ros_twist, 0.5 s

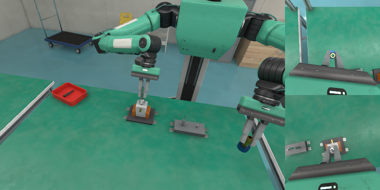R 600 -203 127, 42 3 -91, 9 -100 1, 11. L 746 174 176, 46 -6 -89, -11 -99 1, 16. Camera 1136 -44 580, -74 -22 -63, -32 95 4

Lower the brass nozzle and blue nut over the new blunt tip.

right_twist: {linear: {x: 0.000, y: 0.000, z: 0.004}, angular: {x: 0.00, y: -0.01, z: 0.00}}
right_gripper: {position: 0.030}
left_twist: {linear: {x: 0.000, y: 0.000, z: 0.000}, angular: {x: 0.00, y: 0.00, z: 0.00}}
left_gripper: {position: 0.010}
